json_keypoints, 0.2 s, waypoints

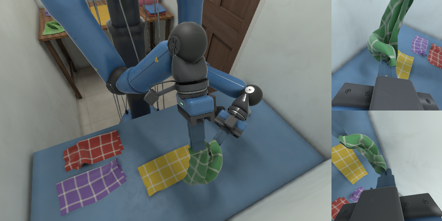R 561 41 1091, 56 -2 -83, 83 -7 56, 2. L 529 147 935, 44 -79 -43, -87 -49 1, 2. Base. Camera 694 -95 1444, -57 22 -79, 33 94 2
{"right": {"points": [493.9, 42.6, 1189.9, 552.2, 41.5, 1084.5, 570.2, 39.9, 1096.7]}, "left": {"points": [476.4, 241.8, 986.6, 519.5, 141.7, 935.2, 538.6, 152.4, 935.0]}, "base": [0.0, 0.0, 0.000]}

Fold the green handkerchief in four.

{"right": {"points": [494.2, 46.6, 1193.9, 554.0, 42.6, 1089.4, 570.7, 41.5, 1101.0]}, "left": {"points": [477.9, 238.3, 981.8, 519.6, 137.6, 930.7, 537.3, 146.9, 930.7]}, "base": [0.0, -0.1, 0.000]}
